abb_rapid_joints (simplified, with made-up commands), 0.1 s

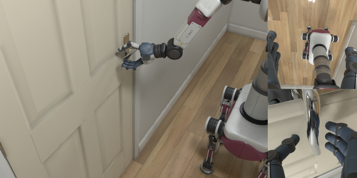R joints 115 1 -27 107 -123 -47 13, 504 -611 1021, 32 -90 -31, 0 32 -95, 50, tips 0 -35 145, 23 33 146, 0 33 146, -23 33 146. L joints 131 32 67 106 122 82 -26, 457 124 1186, 0 0 -100, 0 -100 0, 126, tips 0 76 145, 23 -74 147, 0 -74 147, -23 -74 147. Torso joints 276. Camera 1380 -34 1753, -64 -38 -66, -52 86 0
T_ROB_R: MoveAbsJ [114.5,0.9,-27.2,107.1,-123.4,-46.9,12.9], v10, fine, tool0;
T_ROB_R: g_MoveTo 49.9;
T_ROB_R: Set_thumb [0.0,-34.7,145.1];
T_ROB_R: Set_index [23.0,32.8,146.2];
T_ROB_R: Set_middle [0.0,32.8,146.2];
T_ROB_R: Set_ring [-23.0,32.8,146.2];
T_ROB_L: MoveAbsJ [130.8,31.8,66.8,105.5,122.1,82.0,-25.6], v10, fine, tool0;
T_ROB_L: g_MoveTo 126.1;
T_ROB_L: Set_thumb [0.0,75.7,144.9];
T_ROB_L: Set_index [23.0,-74.1,146.5];
T_ROB_L: Set_middle [0.0,-74.1,146.5];
T_ROB_L: Set_ring [-23.0,-74.1,146.5];
Set_torso [275.9];

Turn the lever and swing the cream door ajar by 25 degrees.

T_ROB_R: MoveAbsJ [113.2,1.0,-27.1,105.8,-122.7,-46.8,12.2], v60, fine, tool0;
T_ROB_R: g_MoveTo 44.9;
T_ROB_R: Set_thumb [0.0,-29.7,145.1];
T_ROB_R: Set_index [23.0,28.8,147.2];
T_ROB_R: Set_middle [0.0,28.8,147.2];
T_ROB_R: Set_ring [-23.0,28.8,147.2];
T_ROB_L: MoveAbsJ [130.7,31.7,66.8,105.4,122.1,82.0,-25.6], v10, fine, tool0;
